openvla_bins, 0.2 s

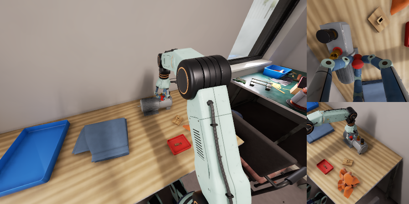R 64 -37 724, 0 77 64, -39 59 -71, 21, tips 0 -20 146, 16 9 146, -15 9 146. Base. Head -34 40. Camera 608, 0 -77 -64

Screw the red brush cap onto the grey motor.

127 100 135 130 105 108 12 128 128 128 128 128 128 128 128 128 128 128 128 128 128
